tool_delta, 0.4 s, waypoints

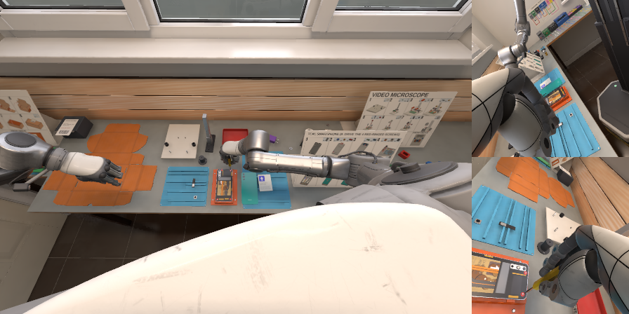R -28 706 383, -1 100 3, -92 -2 39, 4, tips 17 38 134, 26 59 135, 8 58 135, -11 38 70. L -407 555 218, 17 98 0, -98 17 0, 0, tips 23 -48 87, 19 -52 135, 6 -47 80, -11 -44 71. Base. Head -18 60. Camera 828, 0 87 50, 100 0 0

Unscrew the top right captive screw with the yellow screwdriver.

R503497502496498500496t503517494i498491496m499490495r500500500 L500500500t500500500i499500500m500500500r500500500 B500500500 E501500
